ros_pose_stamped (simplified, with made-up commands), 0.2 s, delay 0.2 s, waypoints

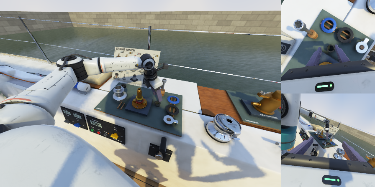R 258 -301 275, 49 87 -7, 86 -46 21, 128. L 586 201 82, 28 -20 -94, -58 -81 0, 58. Base. Head 33 40. Camera 141 46 496, 64 41 -65, 54 -84 0
right_pose: {position: {x: 0.2582, y: -0.3010, z: 0.2749}, orientation: {x: -0.589, y: -0.434, z: -0.621, w: 0.282}}
right_gripper: {position: 0.1280}
left_pose: {position: {x: 0.5863, y: 0.2008, z: 0.0822}, orientation: {x: 0.938, y: -0.301, z: 0.165, w: 0.054}}
left_gripper: {position: 0.0585}
base: {forward: 0.0000, left: 0.0000, turn_left: 0.000}
head: {pan: 0.574, tilt: 0.705}

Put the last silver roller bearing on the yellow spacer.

right_pose: {position: {x: 0.2578, y: -0.3009, z: 0.2750}, orientation: {x: -0.589, y: -0.434, z: -0.621, w: 0.282}}
left_pose: {position: {x: 0.5825, y: 0.1916, z: 0.0702}, orientation: {x: 0.928, y: -0.329, z: 0.164, w: 0.059}}
head: {pan: 0.572, tilt: 0.705}
